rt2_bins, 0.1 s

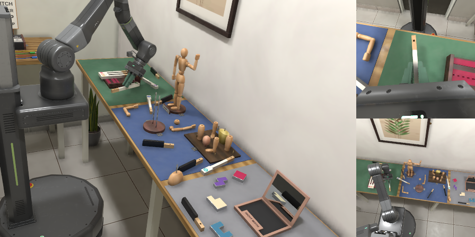R 436 106 60, -57 -16 -80, -27 96 0, 11. Base. Camera -211 -1418 799, 49 73 -48, 86 -49 13

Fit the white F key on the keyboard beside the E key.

0 127 128 131 128 127 142 254 128 128 128
